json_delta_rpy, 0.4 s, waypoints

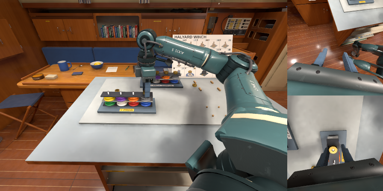R 429 -350 98, 0 0 -100, -86 51 0, 38. L 419 279 173, 22 -54 -81, -93 -37 0, 50. Base. Head -40 33. Camera 97 -58 369, 64 -54 -55, -64 -77 0

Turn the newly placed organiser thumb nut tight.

{"right": {"position": {"x": 4.0, "y": -5.3, "z": 0.0}, "rotation": {"roll": 0.1, "pitch": 0.0, "yaw": 0.2}, "grip": 0.34}, "left": {"position": {"x": 0.3, "y": 0.1, "z": 0.3}, "rotation": {"roll": 0.1, "pitch": 0.2, "yaw": 0.0}}, "base": {"forward": -0.3, "left": 0.2, "turn_left": 0.0}, "head": {"pan": 0.3, "tilt": 0.0}}
